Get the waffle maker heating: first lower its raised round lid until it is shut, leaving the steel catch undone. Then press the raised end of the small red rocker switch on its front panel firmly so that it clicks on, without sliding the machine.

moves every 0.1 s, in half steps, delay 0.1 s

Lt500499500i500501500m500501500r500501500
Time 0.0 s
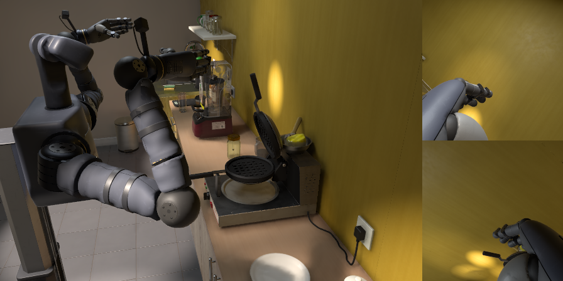C524 R483540496500498600600510501096t515488623i521606624m504606625r487607622l472604602e482608416 L415534609597507479478536410096t515512623i521394624m504394625r487393622l472396602e364610638

L516506499501506499500t500491501i500509501m500509500r500509500l500507504
L540518500504516496500t500489501i500513501m500512500r500512500l500509505
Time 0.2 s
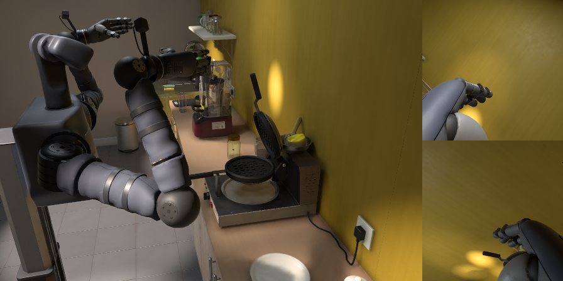C524 R483540496500498600600510501096t515488623i521606624m504606625r487607622l472604602e482608416 L415534609597506478477537410096t515511623i521396625m504394625r487394622l472396602e364610638

L566528502509524494500t500485501i500514501m500512500r500512500l501509504
L586532505510530493500t500487500i500512500m500512500r500512500l501510504
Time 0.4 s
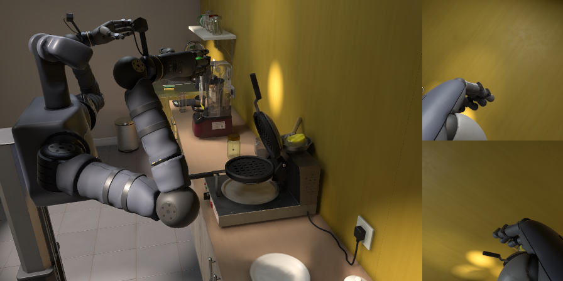C524 R483540496500498600600510501096t515488623i521606624m504606625r487607622l472604602e482608416 L421537609596505471471539413083t515503624i521405625m504404625r487403622l472403606e366615638

L598534508511532492500t500488500i500511500m500512500r500512500l500508503
L600534508514532492500t500494500i500510500m500512500r500512500l500510502
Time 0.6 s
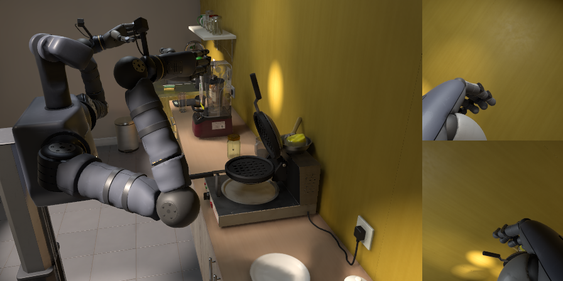C524 R483540496500498600600510500096t515488623i521606624m504606625r487607622l472604602e482608416 L431540609591504460462544418067t515494624i521413626m504410625r488410622l473408608e369623636

L600532508517532492500t500495500i500505500m500505500r500505500l500506500
L602530509517530494500t500496500i500503500m500504500r500504500
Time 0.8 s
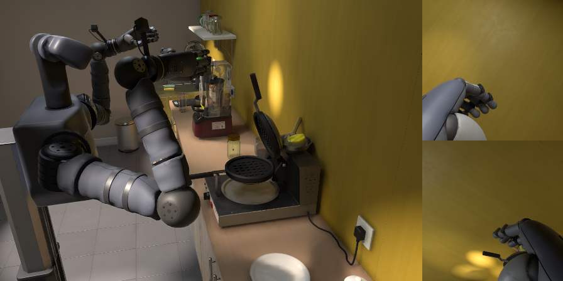C524 R483540496500498600599510501096t515488623i521606624m504606625r487607622l472604602e482608416 L442544609586505449454550427057t515490624i521419626m504418625r488418622l473415610e372631634

L605528512518528496500t500496500l500502500
L606526511520526497500t500494500i500505500m500503500l500502500
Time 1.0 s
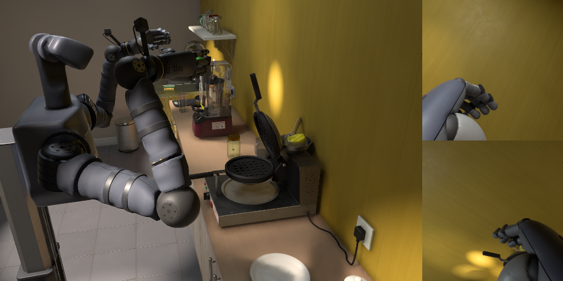C524 R483540496500498600600510501096t515488623i521606624m504606625r487607622l472604602e482608416 L454548610579507440446555436053t515488624i521420626m504419625r488419622l473416609e374634633

L606524511521522502500t500499500i500501500m500501500
L605524512521518504500i500499500
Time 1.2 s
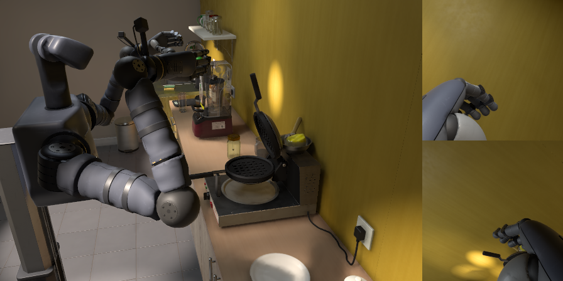C524 R483540496500498600600510500096t515488623i521606624m504606625r487607622l472604602e482608416 L465551611573512433441560446048t515485624i521423626m504421625r488420622l473418609e375632634

L602522512520514506500i500498500
L599520512520510509500
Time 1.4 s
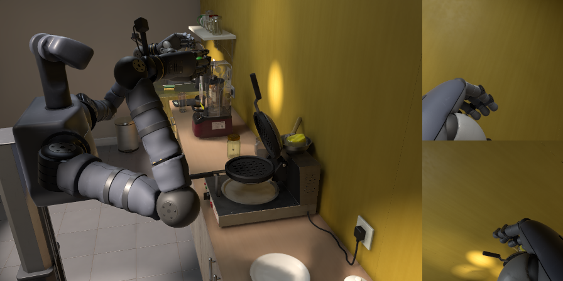C524 R483540496500498600600510500096t515488623i521606624m504606625r487607622l472604602e482608416 L477554612568519429436563456049t515485624i521421626m504421625r488420622l473418609e378626636

L598520511523508511500
L600522508524508516500
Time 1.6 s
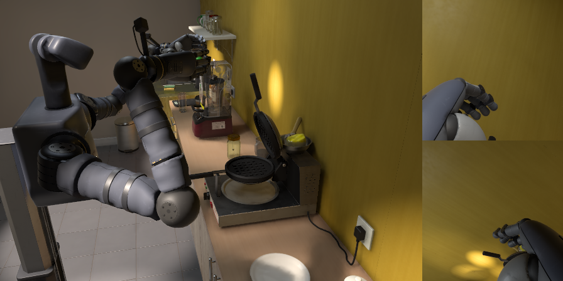C524 R483540496500498600600510500096t515488623i521606624m504606625r487607622l472604602e482608416 L487557613564527428432564463050t515486624i521421626m504421625r488420622l473418609e385621637

L603524505524506519500
L603526502524504521500
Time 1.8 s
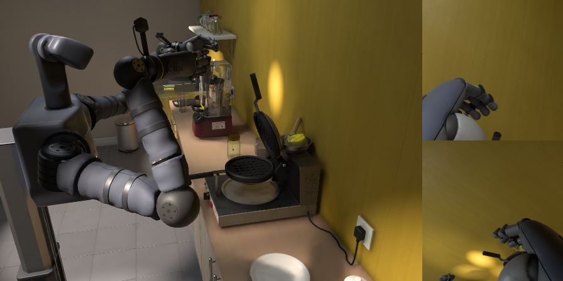C524 R483540496500498600600510500096t515488623i521606624m504606625r487607622l472604602e482608416 L499560614560537429427562471050t515486624i521421626m504421625r488420622l473418609e397619636

L603528499524504524500
L600530497524502527500
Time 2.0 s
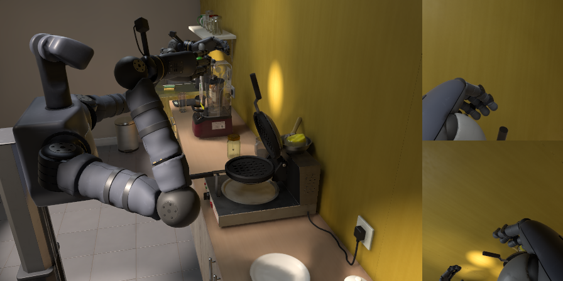C524 R483540496500498600599510500096t515488623i521606624m504606625r487607622l472604602e482608416 L510564614555548431422558478050t515486624i521421626m504421625r488420622l473418609e409615634

L596534492524500530500
L589536488522500531500
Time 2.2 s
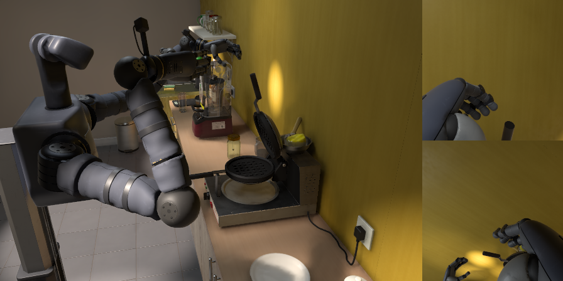C524 R483540496500498600600510500096t515488623i521606624m504606625r487607622l472604602e482608416 L522568613548559435416551484050t515486624i521421626m504421625r488420622l473418609e420609629

L575536485517500528500
L555532485514500523500
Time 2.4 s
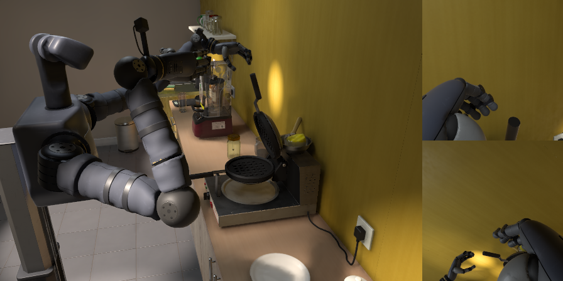C524 R483540496500498600600510500096t515488623i521606624m504606625r487607622l472604602e482608416 L531573612540569440410542489050t515486624i521421626m504421625r488420622l473418609e429602624

L533522490510498516500
L511510497504498507500
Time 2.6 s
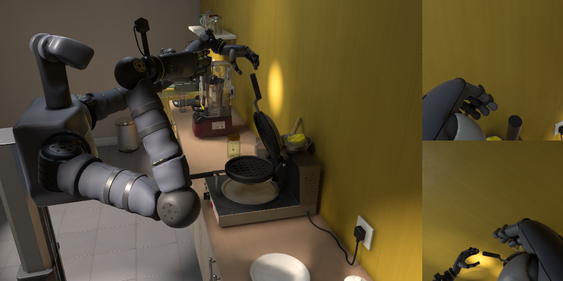C524 R484540496500498600599510500096t515488623i521606624m504606625r487607622l472604602e482608416 L537576610534575443407535491050t515486624i521421626m504421625r488420622l473418609e435597619

hold
hold
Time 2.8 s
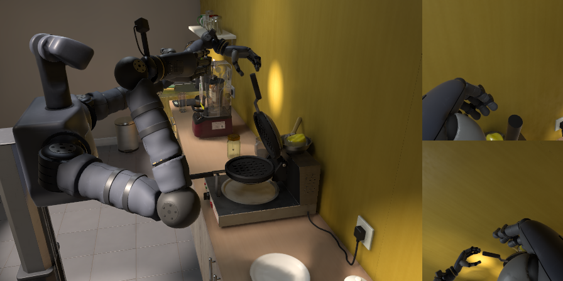C524 R483540496500498600599510501096t515488623i521606624m504606625r487607622l472604602e482608416 L537577610533576444406534490050t515486624i521421626m504421625r488420622l473418609e436595618

hold
hold
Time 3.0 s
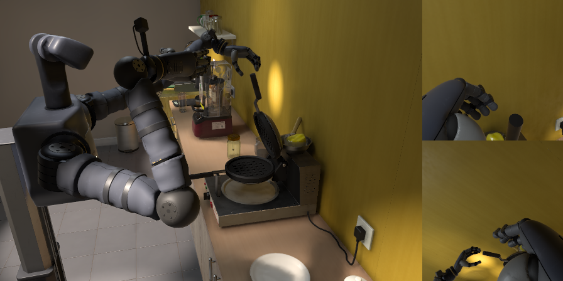C524 R483540496500498600600510501096t515488623i521606624m504606625r487607622l472604602e482608416 L537577610533576444406534490050t515486624i521421626m504421625r488420622l473418609e436595618

hold
L500498497
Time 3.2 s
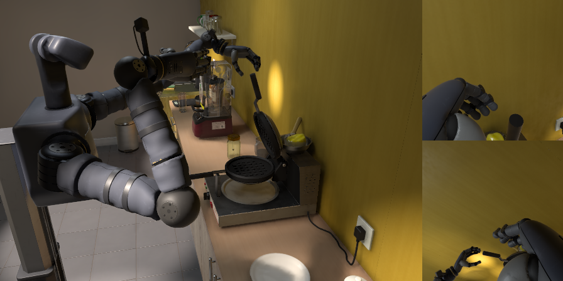C524 R483540496500498600599510501096t515488623i521606624m504606625r487607622l472604602e482608416 L537577610533576444406534490050t515486624i521421626m504421625r488420622l473418609e436595618

hold
hold
